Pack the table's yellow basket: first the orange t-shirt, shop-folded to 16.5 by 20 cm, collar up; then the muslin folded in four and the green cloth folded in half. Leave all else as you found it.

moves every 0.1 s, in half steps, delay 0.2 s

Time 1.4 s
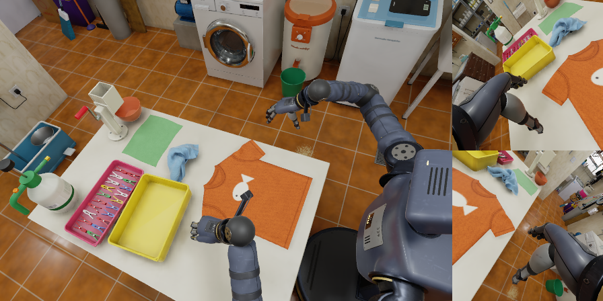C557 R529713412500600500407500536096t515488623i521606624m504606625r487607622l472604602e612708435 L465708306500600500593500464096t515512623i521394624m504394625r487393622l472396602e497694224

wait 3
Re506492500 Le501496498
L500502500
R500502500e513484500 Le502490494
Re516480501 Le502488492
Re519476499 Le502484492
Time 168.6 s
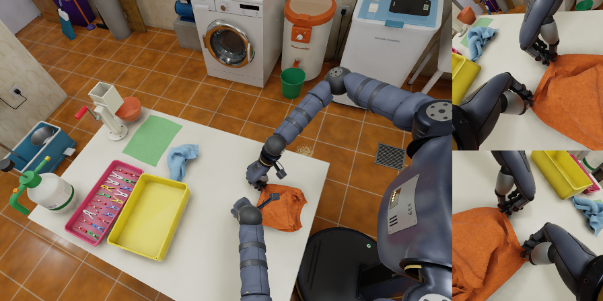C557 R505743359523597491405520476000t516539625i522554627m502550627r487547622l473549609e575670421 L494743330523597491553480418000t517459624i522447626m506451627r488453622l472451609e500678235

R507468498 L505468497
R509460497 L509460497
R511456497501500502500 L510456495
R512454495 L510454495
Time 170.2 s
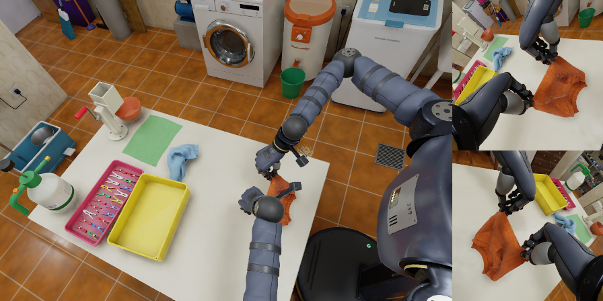C557 R513708354513599496404511475000t516540625i522554627m502549627r487547622l473549609e580655427 L502709325512599495556489418000t516458624i522447626m506451627r488453622l472451609e497662227

R499454496505500512500e498474499 L499452496505502512500
R495454496505500512500e499476502 L495454496504502514500
R492454498506500514500 L491456495504500514500
R490454497506500514500 L489454497506500514500
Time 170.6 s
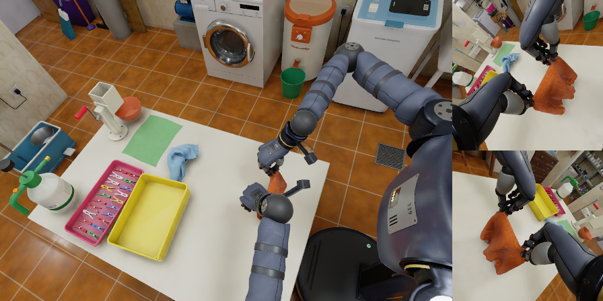C557 R513698353504600499403503476000t516540625i522554627m502549627r487547622l473549609e580650427 L502698324504600498556496417000t515456624i522447627m506456624r488453622l472451609e497657226

R488454498506500514500 L488454498506500516500
R488456498506500514500 L488456498506500516500
R488456498506500516500 L488456498506500514500e501474496
R485456500506500516500 L486456498506500514500
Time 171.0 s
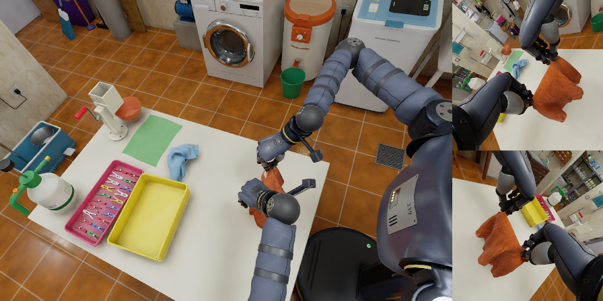C557 R510688353493600503403494476000t517540625i522554627m502549626r487547622l473549609e579646427 L499689324492600502556506417000t516456623i522447627m506456624r488453622l472451609e497653224

R485456500506500514500 L485456500504500514500
R485460500505500512500e495480496 L485460500504500514500
R487466500503500511500e499480498 L487468500505500512500
R491476502503500509500 L489476501503500509500
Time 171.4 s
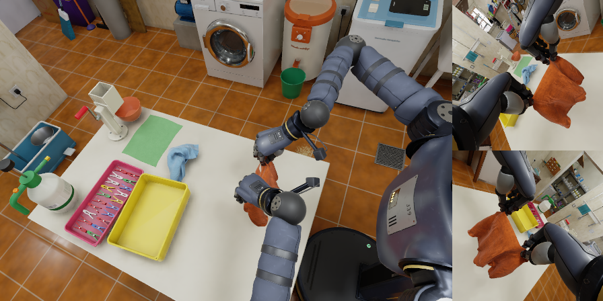C557 R507679353482598508404484476000t517540625i522554627m502549626r487547622l473549609e578643426 L495679324482598506555515418000t516456623i522447627m506456624r488453622l472451609e497649223

R493484502503500505500 L494484500503500505500
R496490501501500502500 L496490501501500502500
hold
hold
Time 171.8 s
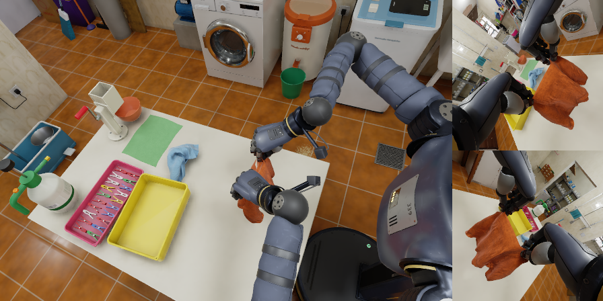C557 R504674353476597510405479475000t517540625i522554627m502549626r487547622l473549609e578640426 L493674324476597509554521418000t516456623i522447627m506456624r488453622l472451609e498647223

hold
hold
hold
hold
